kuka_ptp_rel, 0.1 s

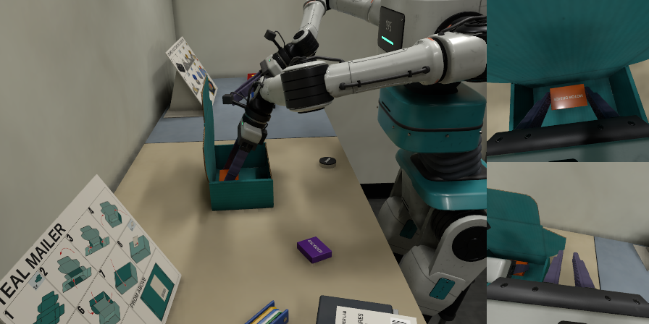R joints 110 54 -125 134 -154 64 -82, 530 -200 998, 82 6 -57, 8 -100 1, 25. L joints 82 9 -104 87 55 -74 91, 542 -2 841, 45 4 -89, 7 -100 -1, 84. Torso joints 376. Base. Camera 424 1029 1358, 7 -91 -42, -100 -5 -5

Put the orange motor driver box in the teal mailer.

R: PTP_REL {A1 -0.11, A2 -0.03, A3 -0.03, A4 -0.01, A5 -0.14, A6 0.03, A7 0.08}
L: PTP_REL {A1 -0.45, A2 -0.14, A3 -0.36, A4 -0.39, A5 -0.42, A6 0.45, A7 0.18}
L: GRIP(78.4)
